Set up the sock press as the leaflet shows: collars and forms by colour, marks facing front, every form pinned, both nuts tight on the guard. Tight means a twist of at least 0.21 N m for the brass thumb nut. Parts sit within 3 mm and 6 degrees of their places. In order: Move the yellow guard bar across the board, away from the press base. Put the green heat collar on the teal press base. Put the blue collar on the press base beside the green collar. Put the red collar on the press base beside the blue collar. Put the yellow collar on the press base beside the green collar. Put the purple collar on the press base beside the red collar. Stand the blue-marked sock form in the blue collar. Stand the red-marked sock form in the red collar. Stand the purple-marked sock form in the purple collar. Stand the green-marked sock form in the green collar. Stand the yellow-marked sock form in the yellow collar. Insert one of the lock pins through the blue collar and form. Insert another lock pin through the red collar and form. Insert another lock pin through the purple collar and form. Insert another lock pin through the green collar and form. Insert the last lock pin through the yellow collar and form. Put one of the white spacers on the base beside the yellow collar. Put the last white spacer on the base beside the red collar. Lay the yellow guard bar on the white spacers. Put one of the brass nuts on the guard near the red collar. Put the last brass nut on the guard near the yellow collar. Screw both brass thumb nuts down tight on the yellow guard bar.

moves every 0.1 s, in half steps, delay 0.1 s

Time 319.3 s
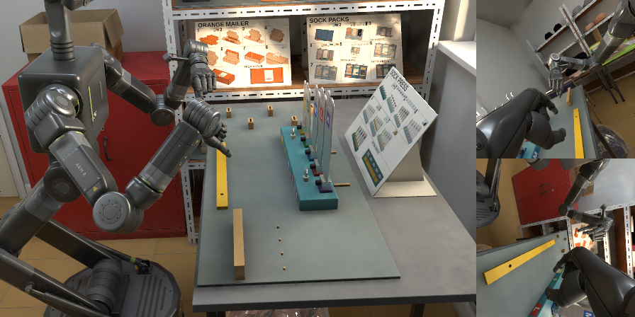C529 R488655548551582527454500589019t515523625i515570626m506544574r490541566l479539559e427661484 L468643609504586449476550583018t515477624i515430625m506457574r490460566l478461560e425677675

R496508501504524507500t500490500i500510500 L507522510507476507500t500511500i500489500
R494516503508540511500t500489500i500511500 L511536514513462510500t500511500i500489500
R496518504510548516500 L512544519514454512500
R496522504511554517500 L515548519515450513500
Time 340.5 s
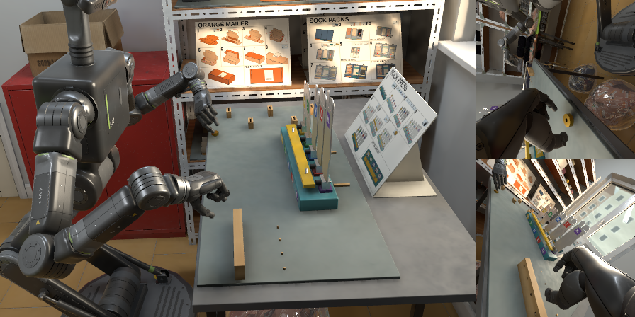C529 R485662489540589520556459572022t515521624i515573626m506543574r490540566l478539559e391671459 L475689658556582487523500597026t515482624i516424626m507457574r490460566l478461560e389680682

L501522501t500491500i500506500
L501518501t500497500i500506500
Lt501500500i500504499
Lt502495498i501509497m500500498r500500498l501499498
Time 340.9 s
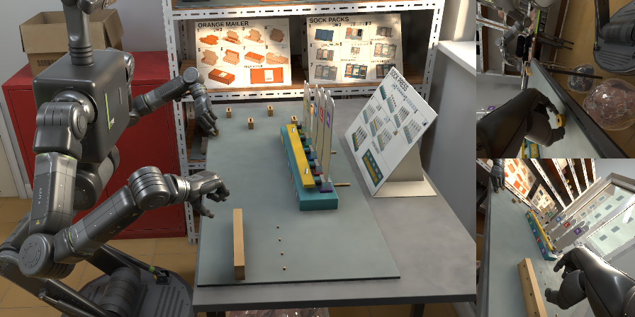C529 R485662489540589520556459572022t515521624i515573626m506543574r490540566l478539559e391671459 L475693659556582487523500597013t514473625i515433626m507457574r490460566l478461560e387680681

Lt502491497i502511496m500500497r500500497
Lt501494498i501506498m500500497l501500497
Lt500496499i500503499m500500497r500500497l500500497
Lm500500497r500500497
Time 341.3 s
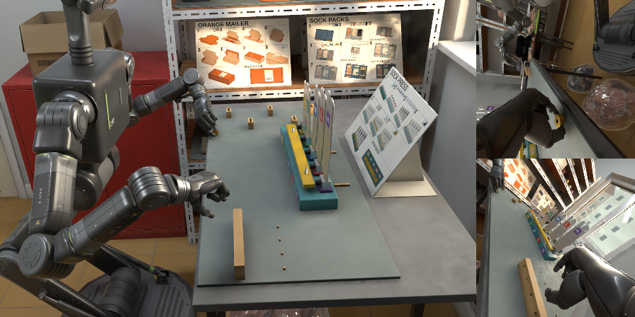C529 R485662489540589520556459572022t515521624i515573626m506543574r490540566l478539559e391671459 L475694659556582487523500597012t515474624i516436625m507457571r490460564l479461558e387681681

Lm500500497l500499498
Lr500499498l500499498
hold
hold
L503472497
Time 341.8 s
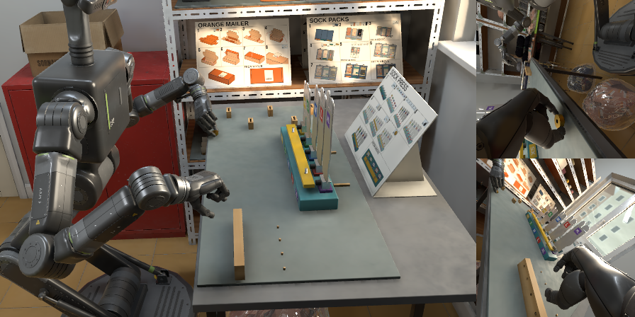C529 R485662489540589520556459572022t515521624i515573626m506543574r490540566l478539559e391671459 L475694659556582487523500597013t515474624i515435625m507456568r490459560l478460554e387681681

L509446489
L533440457501494499500
L558456422500488500500
L576470395500484500500e589514491
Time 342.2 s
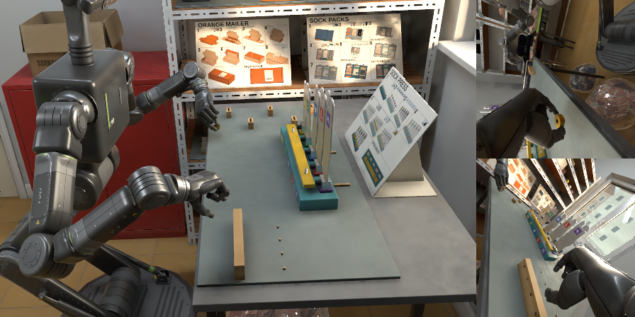C529 R485662490540589520556459572022t515521624i515573626m506543574r490540566l478539559e391671459 L478686654556582488521500598013t515474624i515435625m507456568r490459560l478460554e391679683

L582474387500484500500t501495499i501506499m500499499r500499499e602516482
L582476384500484500500t501493499i501507499m500499498l500500499e609516469
L582474381499484499500t501492498i501508498m500499498r500499498l500499498e614514456
L581474382499482499500t500491498i501509498m500500497r500499498e614514442
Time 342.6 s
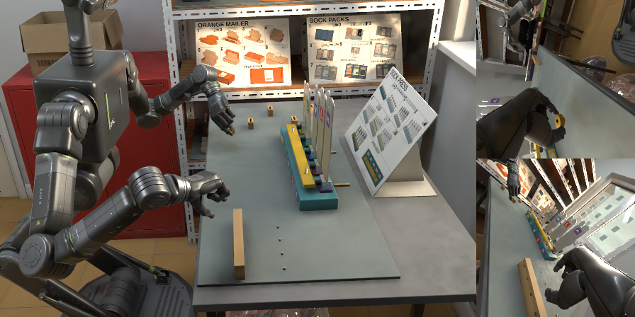C529 R485662489540589520556459572022t515521624i515573626m506543574r490540566l478539559e391671458 L493681633556582495510499599013t516473624i515435625m507456566r490458559l478460553e409682681

L582476384499482499500t500490498i501510497r500499498e614512428
L582476384499482499500i502511497m500500498r500499498l500499499e611506417
L582476384499484499500t500489498i502512497e606500408
L581476382499484499500e598492402
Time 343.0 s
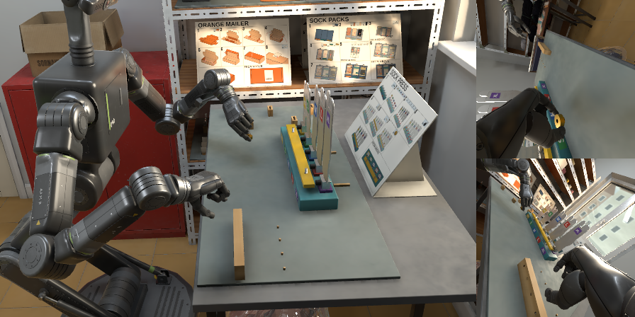C529 R485662489540590520556459572022t515521624i515573626m506543574r490540566l478539559e391672458 L508677612557582501499499600012t516473624i515436625m507455563r490457556l478458552e431684668

L582476381499484499500e592484397
L581476385499484499500e582476395
L581474382499484499500e582462409
L581474382499484499500e586438439
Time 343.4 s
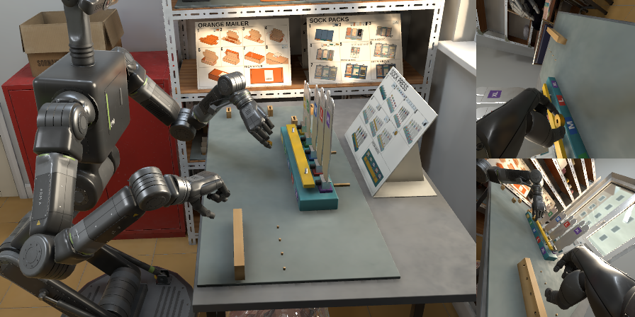C529 R485662489540589520556459572022t515521624i515573626m506543574r490540566l478539559e391671458 L523673590556582507488499599012t516473624i515436626m507455563r490457556l478458551e449681650

L581476382500484500500e592416460
L579476387499484499500e591400465
L579478389499484499500e579404446
L569486405499486499500e552428430
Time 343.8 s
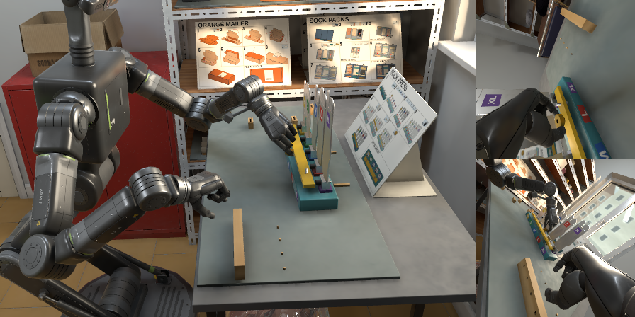C529 R485662489540590520556459572022t515521624i515573626m506543574r490540566l478539559e391671458 L538668568555583513478499598012t516473624i515436626m507455563r490457556l478458551e465667639

L555500422499488499500e528456425
L532522452
L513534479
L501530499
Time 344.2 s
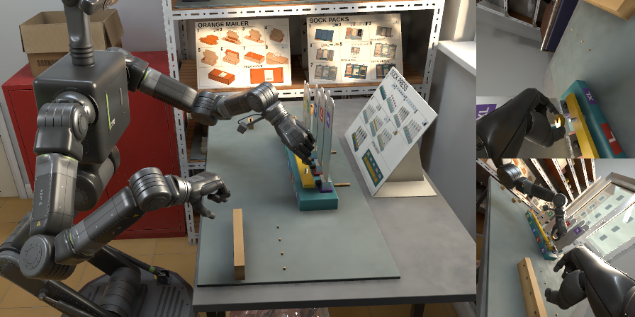C529 R485662489540589520556459572022t515521624i515573626m506543574r490540566l478539559e391671458 L548670555554582517471499596012t516473624i515436626m507455563r490457556l478458551e473656627

Lt499493498i501508498
Lt499496499i500505499m500500501r500500501l501501500
Lm500500502r500501502l501501501
Lm500500503l501501502
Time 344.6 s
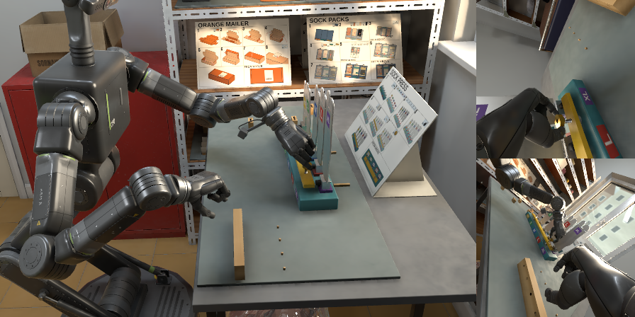C529 R485662489540589520556459572022t515521624i515573626m506543574r490540566l478539559e391671458 L548673555554582517471500596013t515473624i515435626m507455563r490457557l478458551e472658627

L497498503r500501502
hold
L497498506
L496496507499500501500
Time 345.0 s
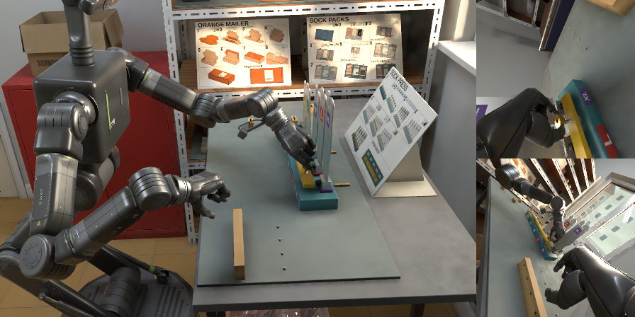C529 R485662489540589520556459572022t515521624i515573626m506543574r490540566l478539559e391671458 L548673555554582516471500596013t515473624i515435626m507456566r490458559l479459553e471658627

L496496507497500503500
L496496507
hold
hold
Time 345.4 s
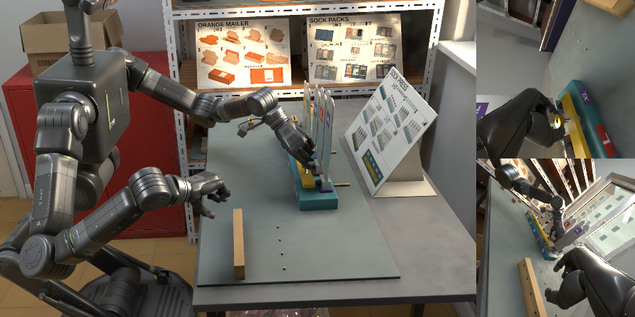C529 R485662489540589520556459572022t515521624i515573626m506543574r490540566l478539559e391671458 L547673556553583515472501596013t515473624i515435626m507456566r490458559l479459553e471658628

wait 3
L497496503
L496496504
L496496504
hold
hold
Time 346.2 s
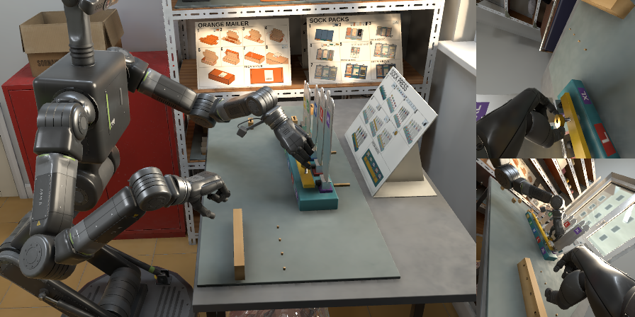C529 R485662489540589520556459572022t515521624i515573626m506543574r490540566l478539559e391671458 L547672556553583516471500596013t515473624i515435626m507456566r490458559l479459553e471659628

hold
L500498500499500501500
hold
L500500500
L499502501
L497506503
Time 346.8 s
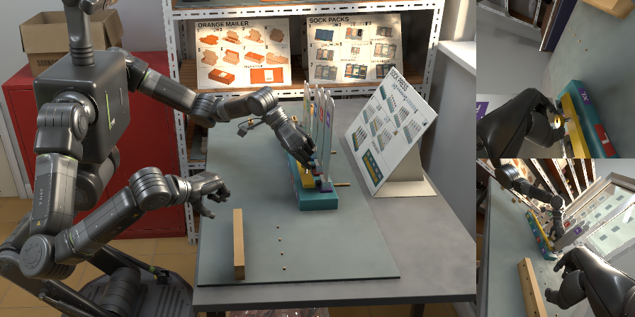C529 R485662489540589520556459572022t515521624i515573626m506543574r490540566l478539559e391671458 L547673556553584515471501596013t515473624i515435626m507456566r490458559l479459553e471658628

L497510503
L497512503
L500510503
L500506503500502500500
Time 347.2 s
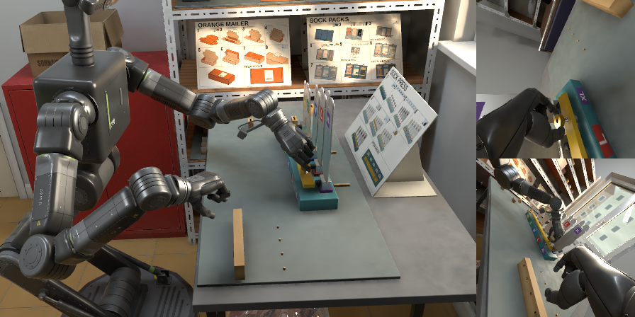C529 R485662489540589520556459572022t515521624i515573626m506543574r490540566l478539559e391671458 L547674556553584515471501596013t515473624i515435626m507456566r490458559l479459553e471659628

L499504504500514500500
L497500506500530500500
L496498507500540500500
L497498506499542499500i501507498l500500501
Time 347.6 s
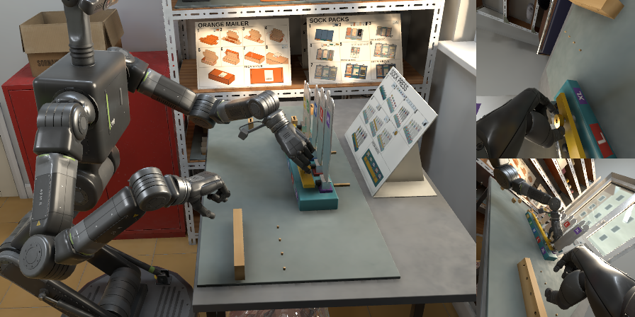C529 R485662489540589520556459572022t515521624i515573626m506543574r490540566l478539559e391671458 L547676556554584511480500598012t515473624i515435626m507456566r490458559l479459553e471659630

L498498507497542500500i501506498
L498498507499542501500i501507498
L500496506499540501500i501506499
L500496506500534500500
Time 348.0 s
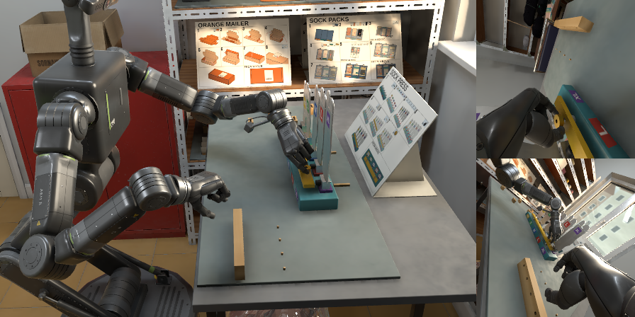C529 R485662489540589520556459572022t515521624i515573626m506543574r490540566l478539559e391671458 L547676556555584495507501600012t515473624i515435625m507455566r490458559l478459554e472657633

L499496504500522500500
hold
hold
hold
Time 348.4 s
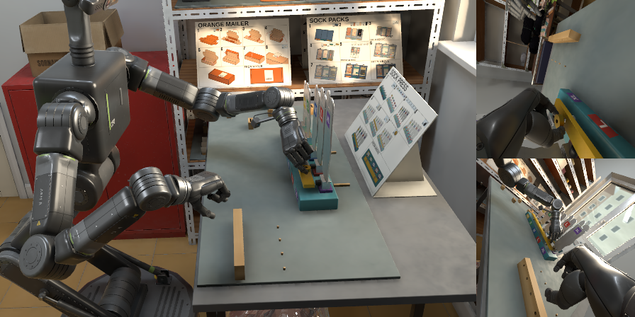C529 R485662489540589520556459572022t515521624i515573626m506543574r490540566l478539559e391671458 L547676556553584487523501597012t515473624i515435626m507455566r490458559l478459554e473655633

Lt500498499i501503499
Lt501500500i500501500
Lt500501500i500499500
Lt500502500i500498500
Lt500502500i500498500
L499494504t500503500i500497500
L498470507499500499500t500508500i500491499m500500502r500500502l500500502
L495444518497498497500t500513500i500486499m499499503l501502503
L489438558490492493500t500510500m499500506l500501504
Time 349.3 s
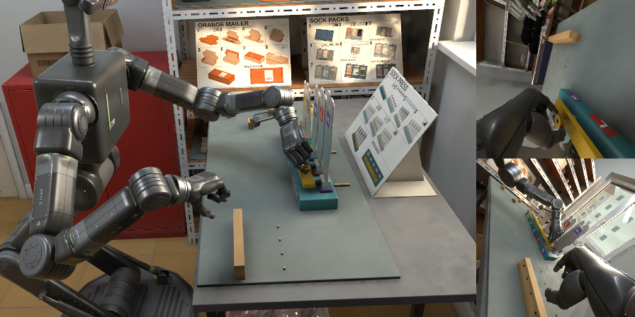C529 R485662489540589520556459572022t515521624i515573626m506543574r490540566l478539559e391671458 L547675557553584487523501597019t515478624i515430626m507455567r490458560l478459554e473655633

L482452604485486490500r500500502l501501503
L475474641482482487500m500501504l500500502
L472482650483482486500m500501502r500500502
L472490650486480486500r500500502l500500501
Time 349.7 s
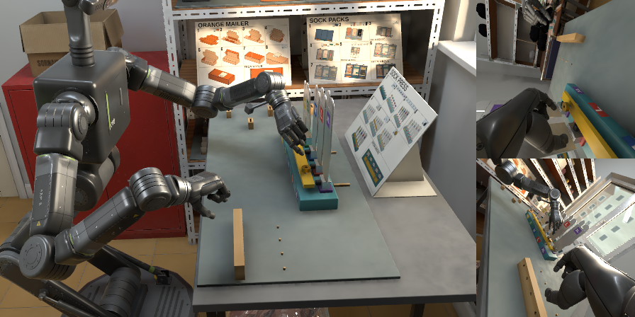C529 R485662489540589520556459572022t515521624i515573626m506543574r490540566l478539559e391671458 L545665572559579484516508598035t515487624i515419625m506456573r490459562l479461558e469659648

L474496648489480486500m500500501
L477502648492480486500r500500502
L478506650495480486500r500501501
L484510650497478486500r500501501
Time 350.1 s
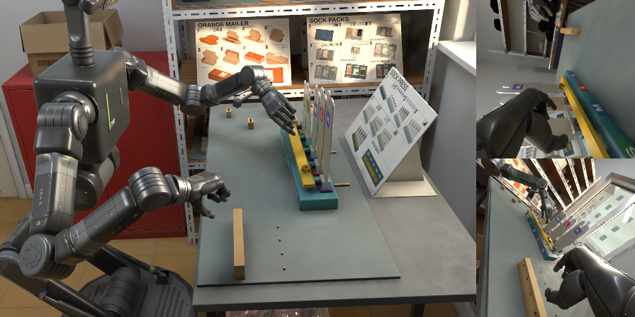C529 R485662489540589520556459572022t515521624i515573626m506543574r490540566l478539559e391671458 L541664600568572486504515599035t515488624i515419625m506456574r490459564l478461559e455665670

L489514647500478486500r500501501
L499518646503478486500
L509522644504476485500
L523524642507476485500
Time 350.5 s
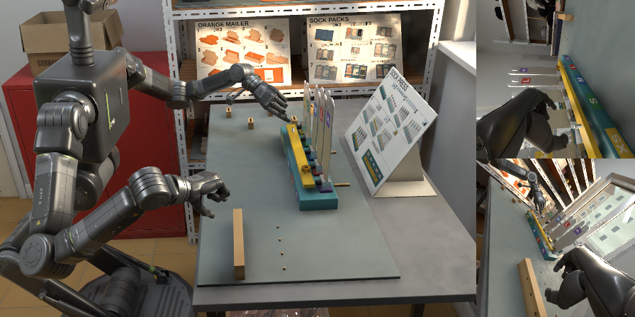C529 R485662489540589520556459572022t515521624i515573626m506543574r490540566l478539559e391672458 L539666628576565496492516598035t515488624i515419625m506456574r490460566l478461559e438665686

L540526636509474486500
L565528624509472489500
L588530607510470493500
L612532581508470503500
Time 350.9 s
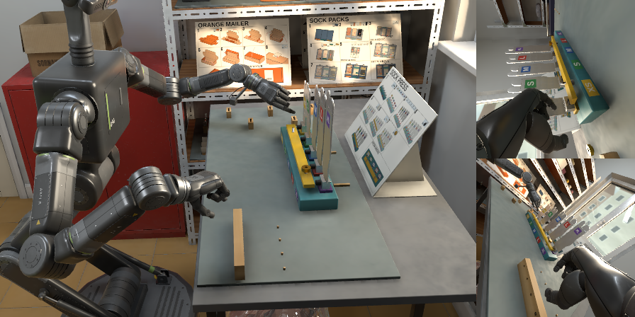C529 R485662489540589520556459572022t515521624i515573626m506543574r490540566l478539559e391671458 L546671655581557512477513596035t515488624i515419625m506456574r490460566l478461559e431663691

L629532556508468511500
L633534527507466521500
L626536509507468527500
L586540497504476521500
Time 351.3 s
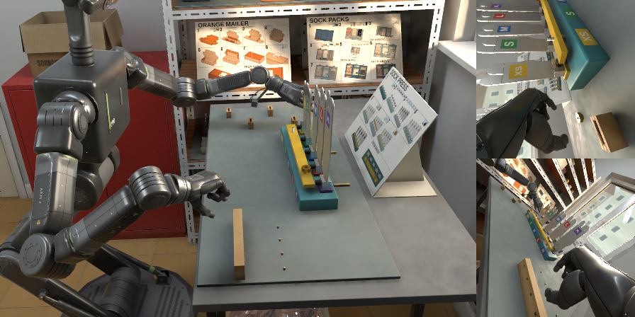C529 R485662490540590520556459572022t515521624i515573626m506543574r490540566l478539559e391671458 L568678668573561530457506590035t515488624i515419625m506456574r490460566l478461559e449661680

L544548494503488511500
L510540496
L500518497
L499502499
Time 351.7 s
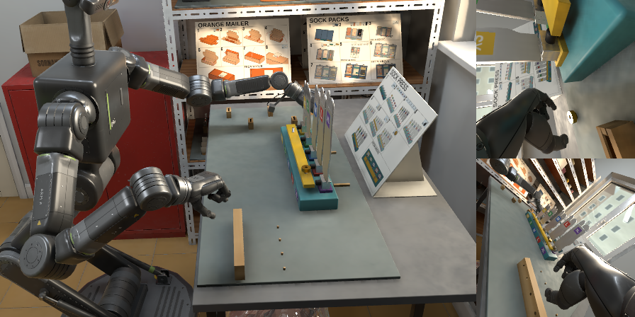C529 R486662489540590520556459572022t515521624i515573626m506543574r490540566l478539559e391671458 L579687669563567539448500585035t515488624i515419625m506456574r490460566l478461559e461656669

hold
hold
hold
hold
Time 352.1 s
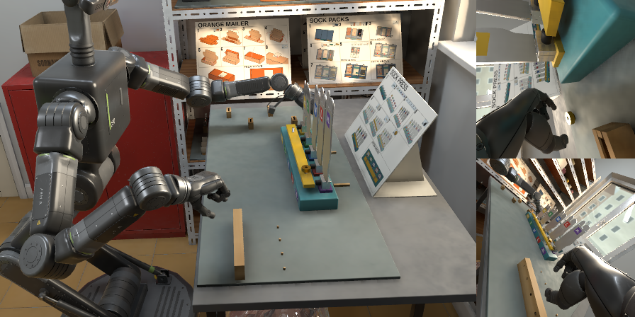C529 R485662489540590520556459572022t515521624i515573626m506543574r490540566l478539559e391671458 L580687668563567539448500585035t515488624i515419625m506456574r490460566l478461559e461657669

L499496499
hold
hold
L499498499
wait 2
L499508501t500495500i500505500
L496520501t500490500i500510500
L496528501500498500500t500488500i500512500
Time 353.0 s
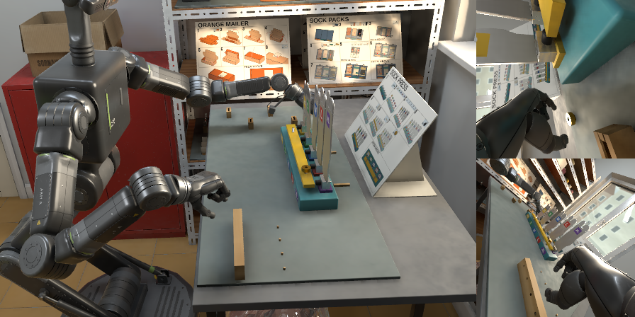C529 R485662489540589520556459572022t515521624i515573626m506543574r490540566l478539559e391671458 L580687668564567539448500585034t515487624i515420625m506456574r490460566l478461559e462657669

L496528501t500489500i500511500
L497520500t500491500i500511500
L497516500t500501500i500501500
Lt500497499i500503499m500500499r500500499l500500499
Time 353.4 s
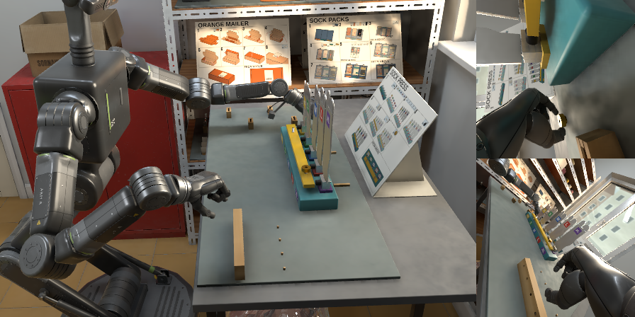C529 R485662489540590520556459572022t515521624i515573626m506543574r490540566l478539559e391671458 L579693668563567539447500585014t515474624i515433625m506456574r490460566l478461559e461658668

L499506501t501492498i501507498m500500497r500500497l501500497
Lt501488497i501511497
Lm500500497r500500497
Lt501492498i501508498m500500497r500500497l501500498
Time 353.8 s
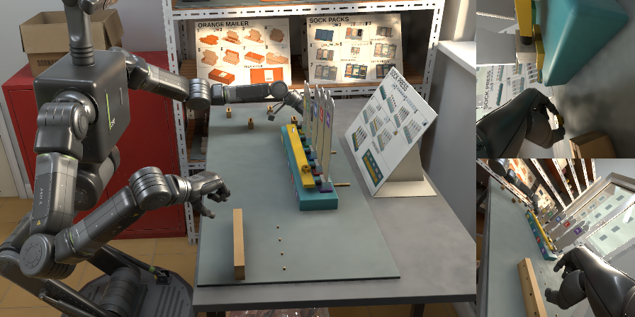C529 R485662489540590520556459572022t515521624i515573626m506543574r490540566l478539559e391671458 L579694668563567539447500585012t515473624i516435625m506456572r490460563l479461557e461659668

Lt501494499i501506499m500500497l500500498
Lm500500497r500500497l500500498
Lm500500497r500500497l500500498
Lm500500497l500499498
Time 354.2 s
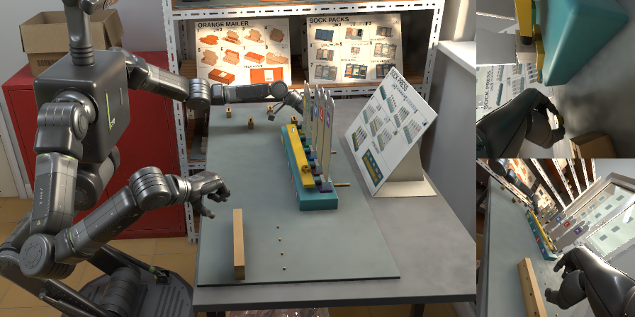C529 R485662489540589520556459572022t515521624i515573626m506543574r490540566l478539559e391671458 L579694668563567539447500585013t515473624i516435625m506456568r491460560l479461555e461659668

hold
Lm500500497r499499499l500499499
hold
hold
